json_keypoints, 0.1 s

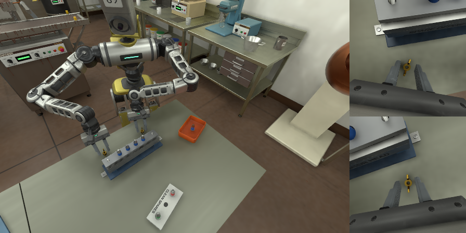R 458 -243 28, 33 9 -94, 25 -97 0, 34. L 383 -36 29, 34 -1 -94, -4 -100 0, 34. Base. Camera 969 -89 741, -63 27 -73, 35 94 4
{"right": {"points": [418.3, -253.5, 141.2, 451.2, -216.9, 28.5, 464.5, -268.8, 28.3]}, "left": {"points": [342.0, -34.1, 141.5, 382.1, -62.4, 28.7, 384.5, -8.7, 28.9]}, "base": [0.0, 0.0, 0.000]}

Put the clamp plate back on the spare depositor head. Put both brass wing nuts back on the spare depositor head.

{"right": {"points": [418.1, -251.9, 131.2, 451.2, -216.8, 18.2, 464.4, -268.7, 18.6]}, "left": {"points": [342.5, -33.3, 131.6, 382.1, -62.3, 18.9, 384.5, -8.6, 18.7]}}
